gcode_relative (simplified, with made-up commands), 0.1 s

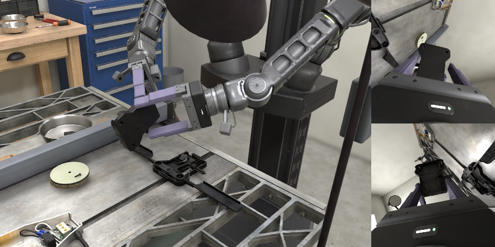R 686 97 170, 58 76 -29, -40 -4 -91, 76. L 709 129 159, 70 -66 -28, 40 4 92, 96. Camera 1210 740 567, -63 -61 -47, -70 71 2

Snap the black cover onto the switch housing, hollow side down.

T1 G91 G1 X0.0 Y0.0 Z0.0 A0.0 B0.0 C0.0 S65.9
T2 G91 G1 X1.9 Y-1.6 Z-0.9
